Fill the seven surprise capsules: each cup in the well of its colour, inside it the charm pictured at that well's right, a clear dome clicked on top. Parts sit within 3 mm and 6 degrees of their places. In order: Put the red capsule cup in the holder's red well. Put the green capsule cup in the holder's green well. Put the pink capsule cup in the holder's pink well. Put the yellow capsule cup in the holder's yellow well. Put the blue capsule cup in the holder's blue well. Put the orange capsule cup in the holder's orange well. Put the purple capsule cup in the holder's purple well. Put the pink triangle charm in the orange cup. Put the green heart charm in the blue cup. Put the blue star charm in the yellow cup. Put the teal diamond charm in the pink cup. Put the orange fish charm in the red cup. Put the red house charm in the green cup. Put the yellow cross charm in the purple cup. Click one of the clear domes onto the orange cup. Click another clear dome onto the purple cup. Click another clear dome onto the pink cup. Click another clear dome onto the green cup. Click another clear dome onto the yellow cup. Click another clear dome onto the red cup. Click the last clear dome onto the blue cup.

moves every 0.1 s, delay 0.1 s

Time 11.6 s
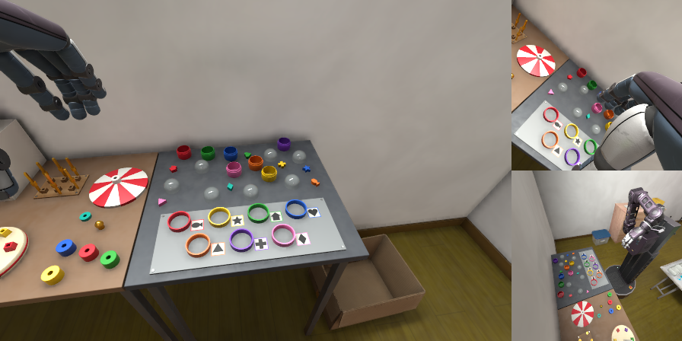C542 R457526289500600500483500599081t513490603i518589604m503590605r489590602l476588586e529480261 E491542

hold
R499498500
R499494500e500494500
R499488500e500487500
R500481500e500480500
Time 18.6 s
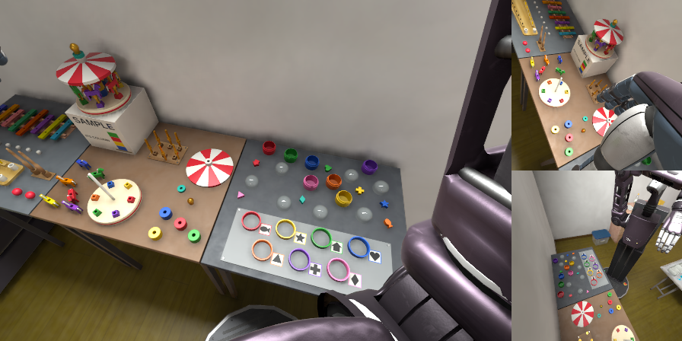C554 R443525281489596474464520591081t513490603i518589604m503590605r489590602l476588586e524479281 E480554

R491506501470505512500e509525544
R491504503467506513500e511530545
R491502506463508514500e512537547
R492501511461510513500e514542546
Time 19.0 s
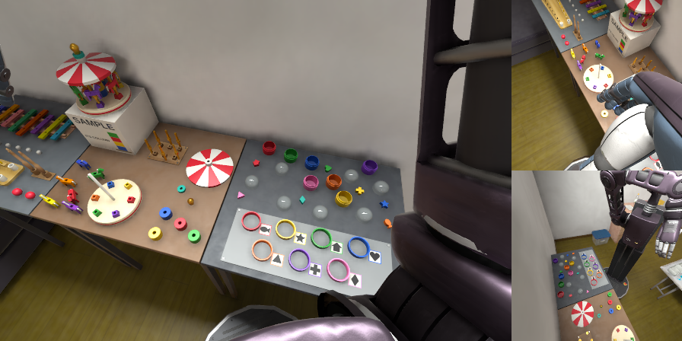C554 R439527280472576441463549579081t513490603i518589604m503590605r489590602l476588586e527488297 E480554

R494500518459513513500e516548545
R496499525457515512500e519554542
R498500533454517511500e521559538
R501504541453519510500e523563532
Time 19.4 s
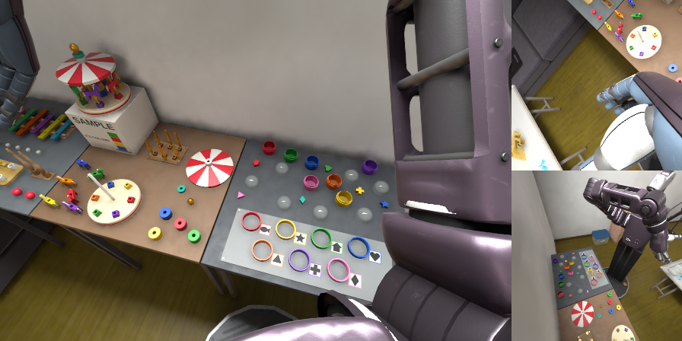C554 R436526286450528418463579549081t513490603i518589604m503590605r489590602l476588586e533506315 E480554

R504510550451521509500e527567526
R509517557451523507500e529570519
R515526564450525506500
R521537568450526504500
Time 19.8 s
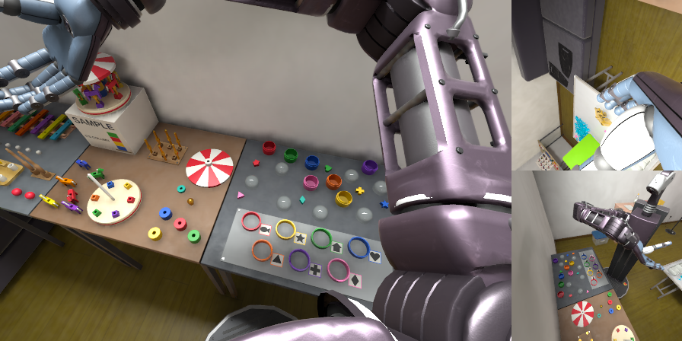C554 R436527305429471436460592503081t513490603i518589604m503590605r489590602l476588586e543532325 E480554

R527548569450527503500e538566494
R534560569450528501500e539563487
R541570565451528500500e540558480
R546573561450529500500e537551476
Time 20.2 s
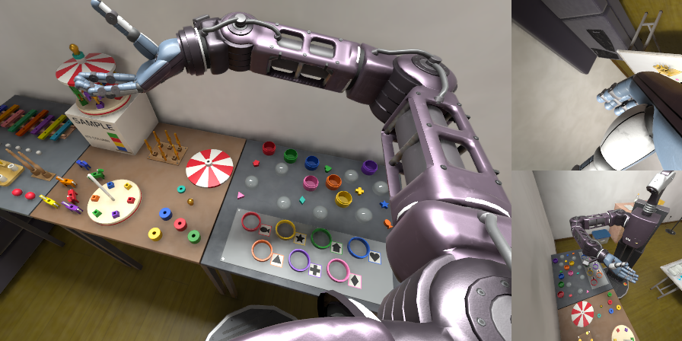C554 R446544335418443496449576460081t513490603i518589604m503590605r489590602l476588586e557558324 E480554

R543560560442531506500e528547475
R533534562430532518500
R523515562421531530500
R520511556419528537500
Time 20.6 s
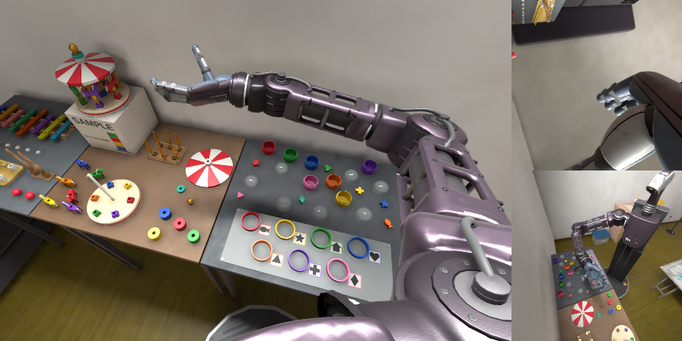C554 R463567362435463567424529442081t513490603i518589604m503590605r489590602l476588586e567576315 E480554

R523520546420525540500e480540487
R528535536423523540500
R531549527430524535500
R532560519441525524500e482532483
